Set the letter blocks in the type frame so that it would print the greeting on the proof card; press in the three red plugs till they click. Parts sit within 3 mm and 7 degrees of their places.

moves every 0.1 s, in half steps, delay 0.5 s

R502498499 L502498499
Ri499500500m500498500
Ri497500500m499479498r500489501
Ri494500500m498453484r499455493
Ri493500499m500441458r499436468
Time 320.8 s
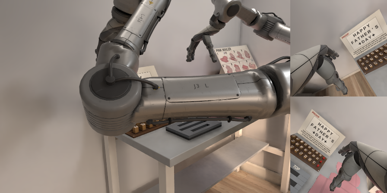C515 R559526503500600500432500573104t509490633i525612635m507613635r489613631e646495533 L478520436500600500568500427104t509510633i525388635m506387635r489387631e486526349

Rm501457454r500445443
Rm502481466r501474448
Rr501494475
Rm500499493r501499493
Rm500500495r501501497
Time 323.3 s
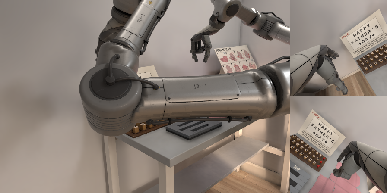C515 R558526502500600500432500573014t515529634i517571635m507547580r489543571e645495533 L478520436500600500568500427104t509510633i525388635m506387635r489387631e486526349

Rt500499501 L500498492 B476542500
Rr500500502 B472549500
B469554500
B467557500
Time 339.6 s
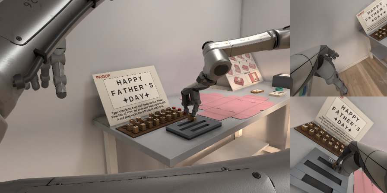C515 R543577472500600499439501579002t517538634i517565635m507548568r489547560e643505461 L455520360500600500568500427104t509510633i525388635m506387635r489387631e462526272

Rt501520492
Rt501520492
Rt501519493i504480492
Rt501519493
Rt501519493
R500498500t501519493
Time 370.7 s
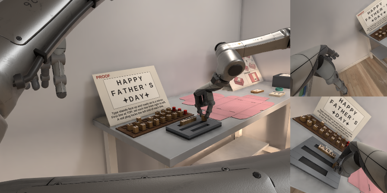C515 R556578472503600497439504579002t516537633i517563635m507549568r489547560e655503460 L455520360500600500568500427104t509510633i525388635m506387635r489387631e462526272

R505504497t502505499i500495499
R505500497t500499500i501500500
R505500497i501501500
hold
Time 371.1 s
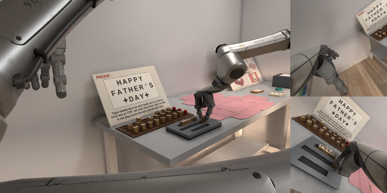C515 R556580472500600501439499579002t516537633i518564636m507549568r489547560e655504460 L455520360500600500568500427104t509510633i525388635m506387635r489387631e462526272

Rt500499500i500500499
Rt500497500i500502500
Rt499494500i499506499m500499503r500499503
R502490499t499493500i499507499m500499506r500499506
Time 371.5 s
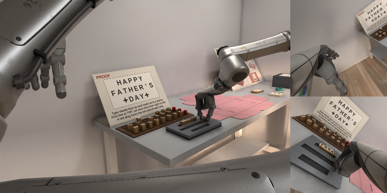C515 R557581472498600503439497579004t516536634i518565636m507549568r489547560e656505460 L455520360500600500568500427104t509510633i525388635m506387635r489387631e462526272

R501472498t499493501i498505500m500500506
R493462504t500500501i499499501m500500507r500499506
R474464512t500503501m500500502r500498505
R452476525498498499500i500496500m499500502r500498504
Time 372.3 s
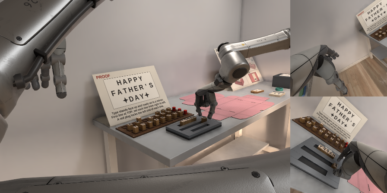C515 R556577472498600503439497579016t515528634i516573636m507548575r489545567e657503459 L455520360500600500568500427104t509510633i525388635m506387635r489387631e462526272

R411504547500498500500m500500502
R419510541499496502500
R436514533m500500501
R457512524
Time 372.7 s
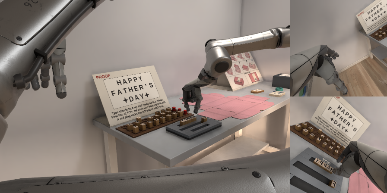C515 R545574478499600501438499579011t515532635i517570636m506547577r489543571e644504461 L455520360500600500568500427104t509510633i525388635m506387635r489387631e462525272

R476508512
R490504506502500501500
hold
hold
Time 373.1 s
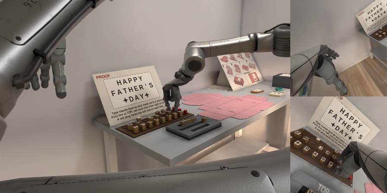C515 R524575489501600499437501577010t515532635i517569636m507547579r489544571e626509460 L455520360500600500568500427104t509510633i525388635m506387635r489387631e462525272

hold
hold
hold
R501504504
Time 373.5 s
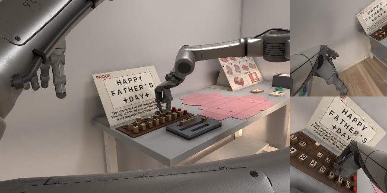C515 R517577493500600499436501577010t515532635i517569636m507547580r489544571e619512459 L455520360500600500568500427104t509510633i525388635m506387635r489387631e462525272

R498512506500502500500
R499518504
R500518500t501503500i500497500
R502512499t501506500i500494500
R502506499t501506500i500494500
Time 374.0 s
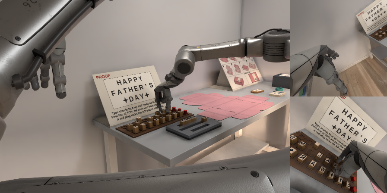C515 R517577493500600500436500577010t515532635i517569636m507547580r489544571e618512459 L455520360500600500568500427104t509510633i525388635m506387635r489387631e462525272

Rt501506500i501493500
Rt500505498i501494498
Rt501513495i502487495m500500498r500500498
R502498501t502520492i503480491m500500496r500500497
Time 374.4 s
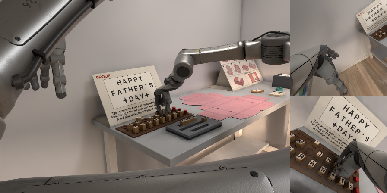C515 R516581494501600500437501577008t516533635i517568636m507547580r489544571e617514459 L455520360500600500568500427104t509510633i525388635m506387635r489387631e462525272

R502482499t502523491i504479491r500500497
R505466497t502522492m500500497r500500497
R510454494t502521492m500500497r500500497
R520452487t502521493m500500497r500500497
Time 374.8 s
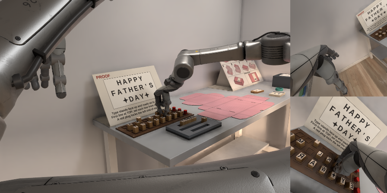C515 R516582494500600500437501577003t516536635i517564636m507547580r489544571e617515459 L455520360500600500568500427104t509510633i525388635m506387635r489387631e462525272

R550462467500502500500t502521493m500500497r500500497
R577474450t502521492m500500497r500501497
R592486439500502500500t502521492m500500497r500501497
R595494438498502499500t502521492m500500497r500501497
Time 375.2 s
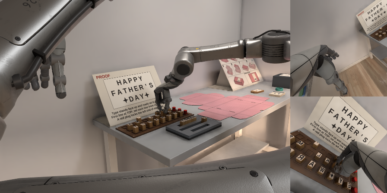C515 R517578494500600500437500578002t516537634i518563635m507547576r489544567e618513459 L455520360500600500568500427104t509510633i525388635m506387635r489387631e462525272

R593500437t502521492m500500497r500501498
R590504441t502521492m500501497
R575510449499502498500t503521492r500502499e557486494
R558516459t503521492
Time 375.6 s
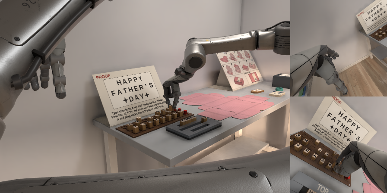C515 R528571486500600501438499578002t516537634i519563636m507548572r489544563e628506460 L455520360500600500568500427104t509510633i525388635m506387635r489387631e462525272

R533528476t503521492
R515536489
R505526497
hold
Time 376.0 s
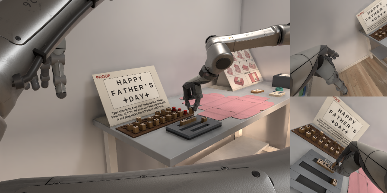C515 R545571475499600501438499579002t516538634i519564636m507548569r489546561e647502460 L455520360500600500568500427104t509510633i525388635m506387635r489387631e462525272

hold
hold
hold
hold
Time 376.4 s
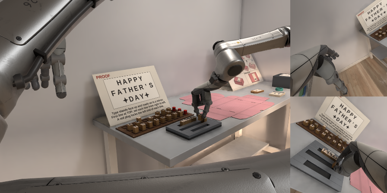C515 R553577469500600500439500579002t516538634i519564636m507549568r489547560e652502460 L455520360500600500568500427104t509510633i525388635m506387635r489387631e462526273

R502500501497506497500
R501502502492514490500
R501504504492514490500
R499506502499508498500
R502508499507502504500
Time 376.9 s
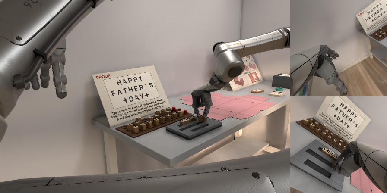C515 R553578469500600500439500579002t516538634i519564636m507549568r489547560e652503460 L455520360500600500568500427104t509510633i525388635m506387635r489387631e462526272

R505508495511500507500
R507508498509500506500
R506508500
R506506500t502511497i500489496
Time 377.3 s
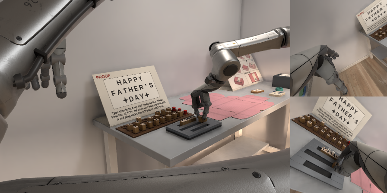C515 R553578470505600496445506583002t516538634i519564636m507549568r489547560e649503460 L455520360500600500568500427104t509510633i525388635m506387635r489387631e462526272

R505502497t500499500i500499500
R505498495i500501500
Rt500499500
Rt500499500i501500500
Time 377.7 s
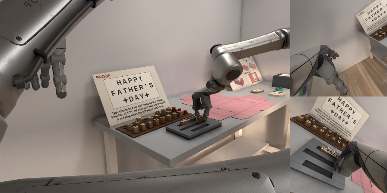C515 R553580470501600501446500584002t516538634i519564636m507549568r489547560e650503460 L455520360500600500568500427104t509510633i525388635m506387635r489387631e462526272

hold
Rt499495500i500503499m500500501
Rt500499500i499500499m500499504r500498503
Rt499496500i498504499r500498504
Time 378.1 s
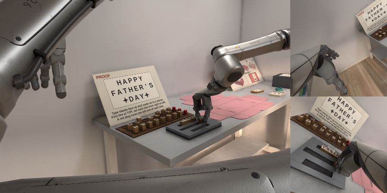C515 R554581470501600501446499584005t516536634i518566636m507549568r489547560e650504460 L455520360500600500568500427104t509510633i525388635m506387635r489387631e462526272

Rt500496500i498505499m500499507r500497507
Ri498506499r500499506
Rm500501504r500499506
Ri498504501m500500502
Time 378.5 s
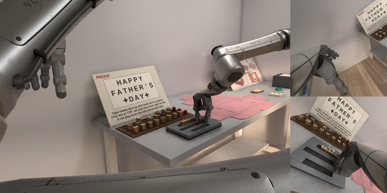C515 R554581469501600501446499584007t516535634i519568636m507549568r489547560e650504460 L455520360500600500568500427104t509510633i525388635m506387635r489387631e462526272

R500496500i499504501m500500505r500499503
R500482500i500499501
R499466498t500503500i501498500m500500503
R481462495502498501500t501510498i502491498m500500499r500501498
